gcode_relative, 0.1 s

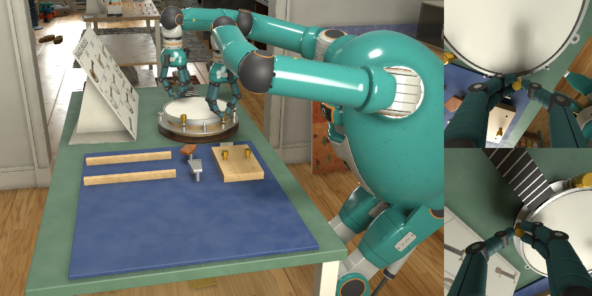R 598 -244 88, 0 1 -100, -84 54 0, 7, tips 0 -13 145, 12 11 146, -12 11 146. L 459 -56 87, 0 0 -100, -91 -42 0, 7, tips 0 13 145, 12 -10 145, -12 -12 146. Base. Camera 601 1279 568, -9 -91 -41, -99 10 0

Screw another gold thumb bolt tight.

T1 G91 G1 X-0.3 Y-0.5 Z0.1 A0.0 B0.0 C-12.1 S0.0
T2 G91 G1 X-0.2 Y0.4 Z0.0 A0.0 B0.0 C-11.8 S0.0
